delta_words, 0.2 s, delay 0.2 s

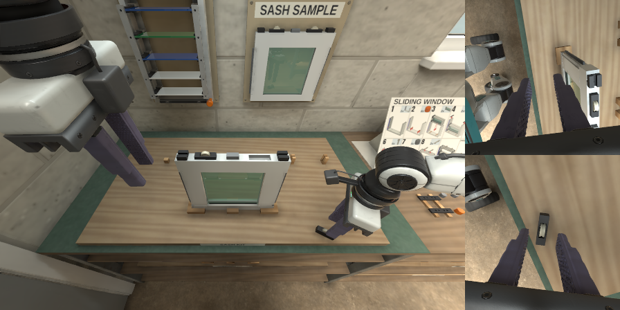R 289 479 183, 0 100 0, 49 0 87, 40. L -155 213 175, 1 100 9, -1 -9 100, 32. Base. Head 0 46. Camera 568, 0 72 70, 100 0 0

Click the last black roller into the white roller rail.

R right 0 tipaway 0 L left 46 up 5 near 17 tipnear 5 ccw 15 B500500500
